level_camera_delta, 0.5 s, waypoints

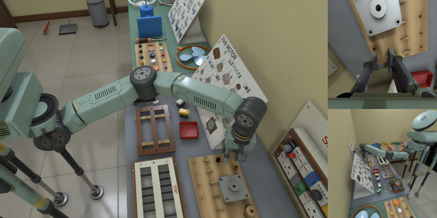R 220 699 375, 0 100 0, -98 0 18, 26. Base. Camera 770, -3 75 66, 100 4 0

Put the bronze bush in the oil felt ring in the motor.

R522505488500617500500 B500500500
